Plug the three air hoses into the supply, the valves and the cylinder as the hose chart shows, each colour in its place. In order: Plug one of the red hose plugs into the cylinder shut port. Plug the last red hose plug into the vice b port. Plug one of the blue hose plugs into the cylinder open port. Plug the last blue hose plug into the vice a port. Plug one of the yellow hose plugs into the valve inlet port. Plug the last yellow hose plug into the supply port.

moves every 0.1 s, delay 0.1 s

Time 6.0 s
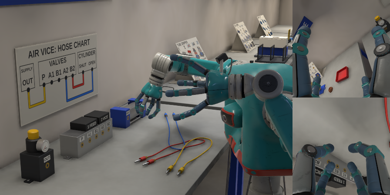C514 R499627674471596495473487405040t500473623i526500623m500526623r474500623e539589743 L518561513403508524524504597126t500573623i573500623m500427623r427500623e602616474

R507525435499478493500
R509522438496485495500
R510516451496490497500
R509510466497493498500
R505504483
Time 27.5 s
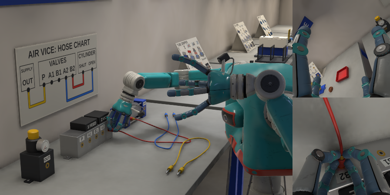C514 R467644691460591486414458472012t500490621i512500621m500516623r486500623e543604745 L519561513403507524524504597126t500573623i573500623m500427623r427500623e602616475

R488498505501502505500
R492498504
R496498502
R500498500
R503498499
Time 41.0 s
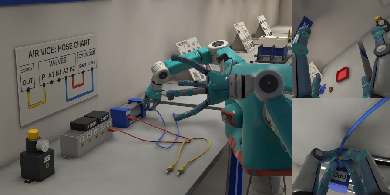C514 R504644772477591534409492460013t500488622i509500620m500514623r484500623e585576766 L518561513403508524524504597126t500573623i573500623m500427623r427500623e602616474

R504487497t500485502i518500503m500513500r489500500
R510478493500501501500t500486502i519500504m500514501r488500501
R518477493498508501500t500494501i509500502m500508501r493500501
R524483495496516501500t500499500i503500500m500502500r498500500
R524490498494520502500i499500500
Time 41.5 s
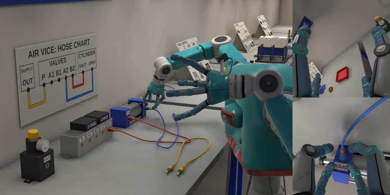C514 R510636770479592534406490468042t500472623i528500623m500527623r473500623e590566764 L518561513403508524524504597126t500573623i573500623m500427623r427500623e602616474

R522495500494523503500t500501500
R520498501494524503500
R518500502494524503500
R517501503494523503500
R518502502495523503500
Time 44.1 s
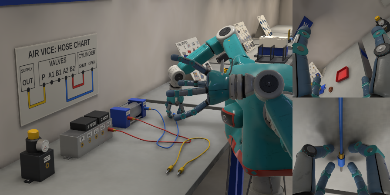C514 R534652774499597523427483566039t500474623i526500623m500527623r473500623e595560762 L518561513403508524524504597126t500573623i573500623m500427623r427500623e602616474

R500501500i495500500m500495500r504500500
R499500501t500504500i495500500
Rt500504500i495500500m500495500r504500500
R500500501t500504500i495500500m500495500r504500500
R501501500t500504500i495500500m500495500r504500500
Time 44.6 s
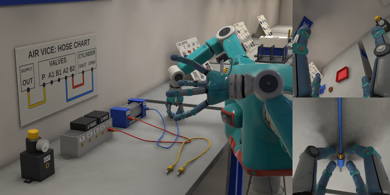C514 R534652774499597523427483566026t500481623i519500623m500520623r478500623e595560762 L518561513403508524524504597126t500573623i573500623m500427623r427500623e602616474

R501501500t500504500i495500500m500495500r504500500
Rt500503501i496500500m500495500r504500500
R500501501t500503501i495500500m500495500r504500500
Rt500504501i496500500m500499500r504500500
Rt500499500i495500500r499500500
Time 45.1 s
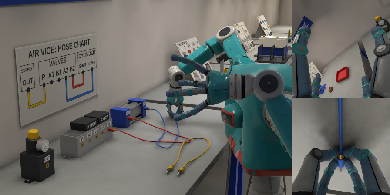C514 R534652774499597523427483566017t500486623i513500624m500516624r483500623e595560762 L518561513403508524524504597126t500573623i573500623m500427623r427500623e602616474

Rt500503498i494500497m500492496r506500497
Rt500509494i486500491m500482490r515500492
R500500500t500516491i479500485m500476485r523500486
R500493499i478500485m500476485r524500486
R500485498
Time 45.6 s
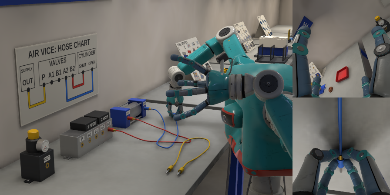C514 R534652774499597523427483566014t500487622i510500622m500514623r483500623e595559762 L518561513403508524524504597126t500573623i573500623m500427623r427500623e602616474

R501475495t500510495i486500492m500482491r517500491
R501469492
R501468491e509487494
R500473492e508491495
R501485495
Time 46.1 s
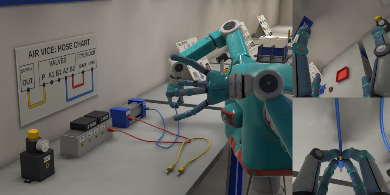C514 R534637770498597524427483566014t500487622i510500622m500514623r483500623e599552758 L518561513403508524524504597126t500573623i573500623m500427623r427500623e602616474

R501495498
hold
hold
hold
R495496488501497502500
R488494475501494506500
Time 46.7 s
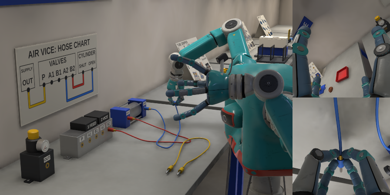C514 R533636766496597524425481563014t500487622i510500622m500514623r483500623e599551758 L518561513403508524524504597126t500573623i573500623m500427623r427500623e602616474

R482493463502490509500
R477493456502487510500
R471494454501486510500
R467496456499485509500
R466499457499484507500
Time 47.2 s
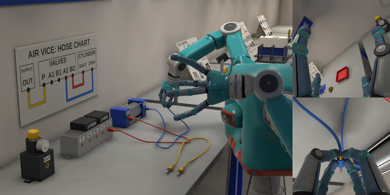C514 R517633743473594521416466543014t500487622i510500622m500514623r483500623e595558761 L518561513403508524524504597126t500573623i573500623m500427623r427500623e602616474

R467501456499484505500
R470502454499484503500
R473502452500485502500
R478502450500485502500
R483502448499484501500e458533489
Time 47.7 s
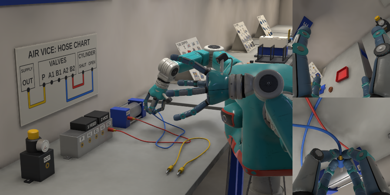C514 R503635719465593512409463520014t500487622i510500622m500514623r484500623e573585764 L518561513403508524524504597126t500573623i573500623m500427623r427500623e602616474

R487501446499484501500e458527484
R489501446499484501500e459526480
R488502446498484501500e461523478
R485503448497484501500
R481503450496484501500
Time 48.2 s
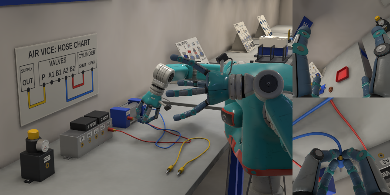C514 R496637690462592498408462493014t500487622i510500622m500514623r484500623e551598753 L518561513403508524524504597126t500573623i573500623m500427623r427500623e602616474

R477503452495485501500
R469508461495487501500
R463512472495488501500
R468512487496492501500t500511494i485500491m500481489r518500491
R477510500t500513493i483500489m500479487r520500489
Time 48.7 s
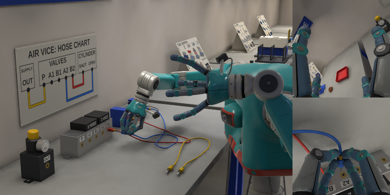C514 R478642672463591481412459475014t500487622i510500622m500514623r484500623e539606740 L518561513403508524524504597126t500573623i573500623m500427623r427500623e602616474

R489506505t500511494i485500491m500481489r518500491
R497501503i486500492m500482490r516500492
Rt500510495
Rr516500491
hold
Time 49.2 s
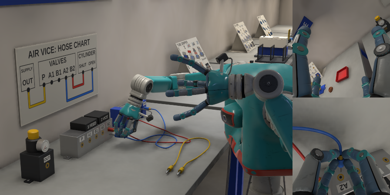C514 R476643673462591481412459475014t500487622i511500622m500514623r484500623e539606740 L518561513403508524524504597126t500573623i573500623m500427623r427500623e602616474

hold
R501498500
R501498499
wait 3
R496499504500499500500
R491499507
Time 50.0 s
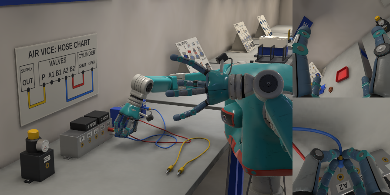C514 R476643673462591481412459475014t500487622i511500622m500514623r485500622e539606740 L518561513403508524524504597126t500573623i573500623m500427623r427500623e602616474

R489499508501499500500
R489499506
R490499505
R492499505
R493498504
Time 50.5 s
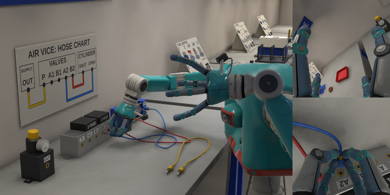C514 R470643676463591481413459474013t500487622i511500622m500514623r485500622e538606739 L518561513403508524524504597126t500573623i573500623m500427623r427500623e602616474

R494498503
R496499502
R499499501
hold
hold
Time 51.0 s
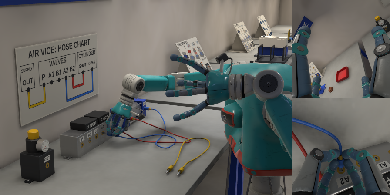C514 R468643677463591481413459474014t500487622i511500622m500514623r485500622e537606738 L518561513403508524524504597126t500573623i573500623m500427623r427500623e602616474

R497498502t500516491i479500486m500476484r523500486
R493498504t500517490i477500484m500474482r525500484
R490499505t500518489i476500483m500472481r527500483
R487499506t500520487i473500479m500469477r530500479
R488499506t500522485i470500476m500466473r532500476
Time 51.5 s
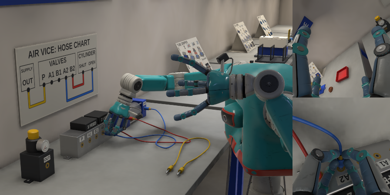C514 R465643678464591481413459473013t500488622i510500622m500514623r484500622e536605737 L518561513403508524524504597126t500573623i573500623m500427623r427500623e602616474

R486498508t500523483i469500474m500465471r534500474
R484499508501501503500
R485500507502502504500t500523484
R489499506502502505500
R487499506502503506500
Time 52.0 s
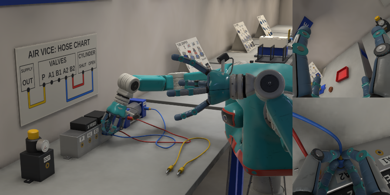C514 R462643679461590482413458473012t500488622i510500621m500514623r484500623e536606737 L519561513403507524524504597126t500573623i573500623m500427623r427500623e602616474

R487499506502503506500
hold
R490499505
R494499503
R498499501
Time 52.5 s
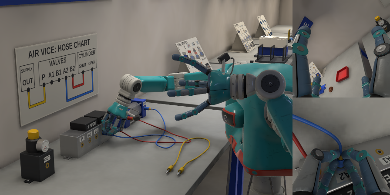C514 R462644679458589484414455474012t500488622i510500621m500514623r484500623e536606737 L519561513403508524524504597126t500573623i573500623m500427623r427500623e602616474

R502499500
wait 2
Rt500520486i472500478m500467474r531500476
Rt500516491i478500485m500473482r526500483
Rr525500484
R500498500t500509494i487500491m500481488r518500489
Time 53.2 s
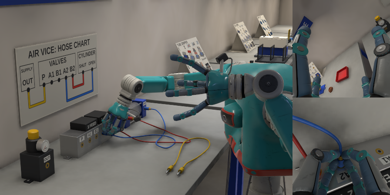C514 R463644679457589485415454475013t500487622i510500621m500514623r484500623e537606738 L518561513403508524524504597126t500573623i573500623m500427623r427500623e602616474

R499498500t500496499i503500498m500498496r502500496
R500497501t500487501i515500501m500511499r491500499
R502494501t500486502i517500502m500513500r489500500
R508485501t500488502i516500503m500513502r489500502
R515476499501499500500t500496501i507500501m500506501r495500501
R527471489504492499500e500482505
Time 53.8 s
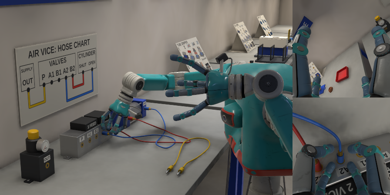C514 R466638680456589485415454474041t500473623i527500623m500527623r473500623e537603740 L518561513403508524524504597126t500573623i573500623m500427623r427500623e602616474

R536472477508485498500e496480501
R537479469511480499500
R535489465513477500500
R533495465512475501500
R531497466511475502500
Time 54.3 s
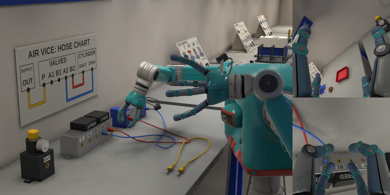C514 R485629664461591488432463436040t500473623i527500623m500527623r473500623e532596735 L518561513403508524524504597126t500573623i573500623m500427623r427500623e602616474

R530498468509475503500
R529498470508474502500
R528499471507474502500
R527500471507474501500
R527501471506473500500
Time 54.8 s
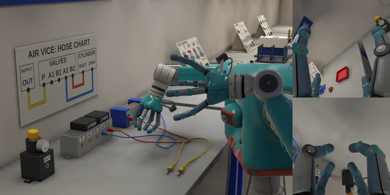C514 R500629647464592484473473408040t500473623i527500623m500527623r473500623e526595726 L518561513403508524524504597126t500573623i573500623m500427623r427500623e602616474

R528502470505473499500
R528503470504474497500
R528505469504474495500
R529509467504474494500
R529511467504475494500
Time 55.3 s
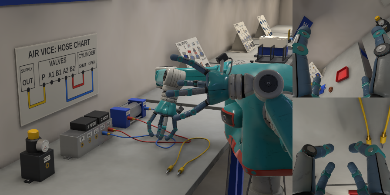C514 R517634628483596477525482405040t500473623i527500623m500527623r473500623e521596713 L518561513403508524524504597126t500573623i573500623m500427623r427500623e602616474

R524510473504480495500
R518508481503487496500
R510504490502494497500
R504500497501498499500
R501499500
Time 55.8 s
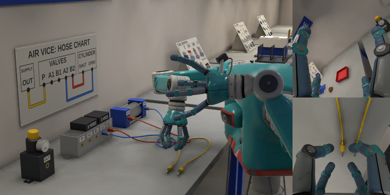C514 R524637621492597479540484410040t500473623i527500623m500527623r473500623e518597702 L518561513403508524524504597126t500573623i573500623m500427623r427500623e602616474

hold
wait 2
R499510493
R497521487499501500500
R497528487
R499530492
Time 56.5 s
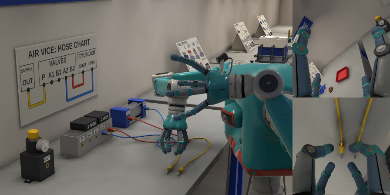C514 R523645617492597478539483410040t500473623i527500623m500527623r473500623e519602699 L518561513403508524524504597126t500573623i573500623m500427623r427500623e602616474

R500524497
R501515499
R501507500
hold
hold
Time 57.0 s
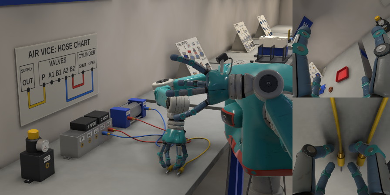C514 R523652616491597478539483409039t500474623i527500623m500527623r473500623e520606699 L518561513403508524524504597126t500573623i573500623m500427623r427500623e602616474

R501500500t500504500i497500500m500496500r504500500
R501500501i496500500m500495500
Rt500505500m500495500r504500500
R501501500t500504500i496500500m500495500r504500500
R501501500t500504500i496500500m500495500r504500500
R500501500t500504501m500495500r504500501
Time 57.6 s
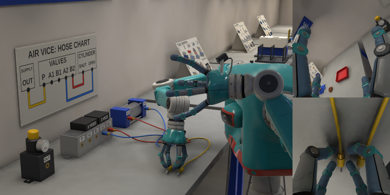C514 R523653616491597478539483409024t500482623i521500622m500519623r479500623e520606699 L518561513403508524524504597126t500573623i573500623m500427623r427500623e602616474

R500501500t500504501i497500501m500495500r505500500
Rt500504501i497500501m500495500r505500500
Rt500504501i496500501m500494500r506500500
Rt500505500i496500501m500499500r501500500
Rt500499500i495500500
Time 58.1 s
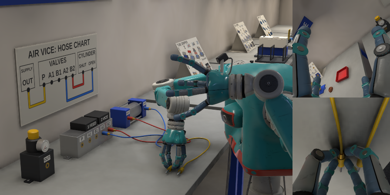C514 R523653616491597478539483409016t500488624i516500623m500517624r483500624e520606699 L518561513403508524524504597126t500573623i573500623m500427623r427500623e602616474

Ri494500500
Rt500505498i495500498m500492497r507500497
R500499501t500512495i488500493m500483492r517500492
R501492501t500518491i480500487m500476486r525500486
R502483503t500516490i479500486m500476485r524500486
